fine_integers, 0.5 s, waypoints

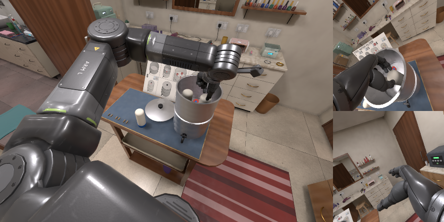R 282 -369 1372, 75 60 -30, 67 -68 32, 96, tips 15 -12 123, 21 106 124, 4 106 125, -13 107 122, -28 104 102. L 507 119 1115, 0 -1 -100, -92 -40 0, 30, tips 15 -24 125, 23 -69 126, 6 -69 126, -10 -40 66, -21 -39 60. Base. Head 30 48. Camera 59 71 1472, 58 32 -75, 50 -87 2
28174,-36941,137222,-20817,-11559,-17306,9600,1500,-1205,12306,2110,10567,12423,397,10635,12531,-1253,10672,12162,-2814,10438,10221,50747,11940,111508,26238,-17246,104,2982,1519,-2428,12478,2348,-6921,12558,620,-6898,12574,-961,-3979,6582,-2094,-3909,5961,0,0,0,5220,8395

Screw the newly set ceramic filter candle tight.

28195,-36965,137248,-20818,-11574,-17296,9600,1492,-1200,12307,2113,10562,12425,393,10631,12533,-1256,10666,12164,-2816,10434,10224,50659,11926,110338,29286,-11414,-32,2923,1480,-2495,12444,2345,-6905,12554,619,-6890,12577,-966,-3978,6590,-2074,-3911,5969,2,4,3,5214,8394
